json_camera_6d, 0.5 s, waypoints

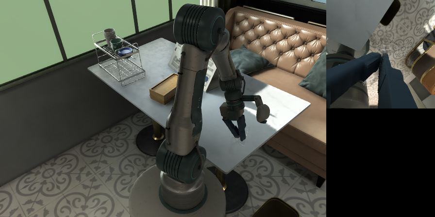R 317 115 1126, 27 89 38, 80 1 -60, 1. Base. Camera 1717, -7 -78 -62
{"arm": {"position": [0.317, 0.115, 1.126], "rotation": [0.541, -0.461, 0.704, 0.798, 0.014, -0.603], "gripper": 0.001}, "base": [0.000, 0.000, 0.000]}

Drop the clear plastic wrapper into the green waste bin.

{"arm": {"position": [0.319, 0.116, 1.125], "rotation": [0.540, -0.461, 0.704, 0.799, 0.017, -0.601], "gripper": 0.000}, "base": [0.052, -0.089, 0.002]}
